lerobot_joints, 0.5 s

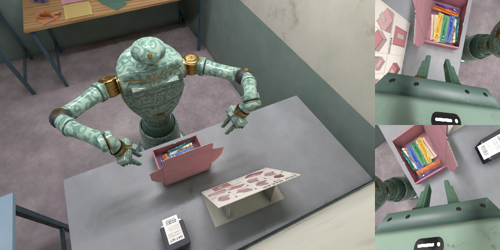R joints 124 54 -99 97 -88 89 -57, 534 -211 1084, 13 44 -89, 96 -29 0, 33. L joints 102 51 -68 86 153 -119 -10, 536 246 1087, -1 -46 -89, -100 2 0, 33. Torso joints 265. Base. Camera 1016 -169 2039, -51 21 -84, 38 93 1
{"right_j1.pos": 123.6, "right_j2.pos": 53.7, "right_j3.pos": -98.5, "right_j4.pos": 97.0, "right_j5.pos": -87.7, "right_j6.pos": 88.6, "right_j7.pos": -57.1, "right_grip.pos": 30, "left_j1.pos": 102.3, "left_j2.pos": 51.3, "left_j3.pos": -68.5, "left_j4.pos": 85.6, "left_j5.pos": 152.6, "left_j6.pos": -119.1, "left_j7.pos": -10.4, "left_grip.pos": 30, "t1.pos": 265.0, "forward.pos": 0.0, "left.pos": 0.0, "turn_left.pos": 0.0}

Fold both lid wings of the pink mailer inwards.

{"right_j1.pos": 118.5, "right_j2.pos": 42.5, "right_j3.pos": -97.7, "right_j4.pos": 68.7, "right_j5.pos": -80.1, "right_j6.pos": 99.1, "right_j7.pos": -91.7, "right_grip.pos": 30, "left_j1.pos": 101.6, "left_j2.pos": 40.2, "left_j3.pos": -66.0, "left_j4.pos": 63.9, "left_j5.pos": 152.7, "left_j6.pos": -120.3, "left_j7.pos": -19.6, "left_grip.pos": 30, "t1.pos": 264.9, "forward.pos": 0.0, "left.pos": 0.1, "turn_left.pos": 0.0}
